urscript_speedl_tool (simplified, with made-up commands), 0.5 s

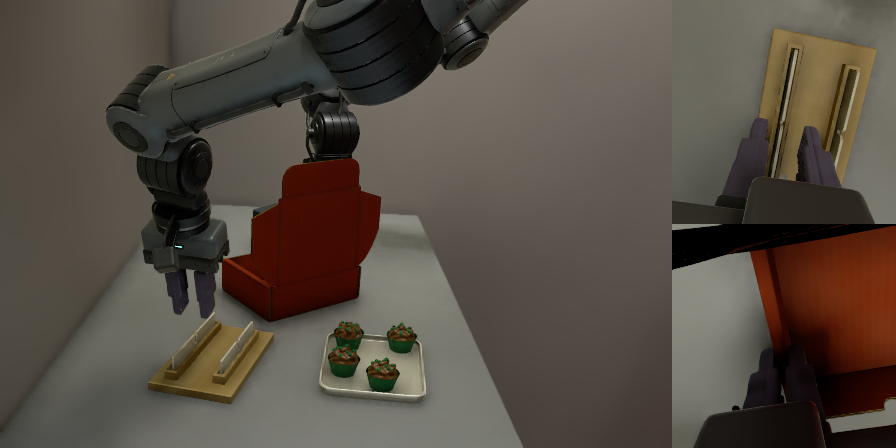R 10 414 1146, 0 100 1, -79 0 -62, 9. L -163 389 843, 6 97 25, 98 0 -21, 26. Base. Camera 475, 2 30 95, 100 -6 0

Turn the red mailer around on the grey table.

right: speedl(in_tool([0.080, 0.009, 0.000, 0.00, 0.01, 0.96]), a=5)
right: rq_move(233)
left: speedl(in_tool([0.000, 0.000, 0.000, 0.00, 0.00, 0.00]), a=5)
left: rq_move(184)
set_base([0.000, 0.000, 0.000])
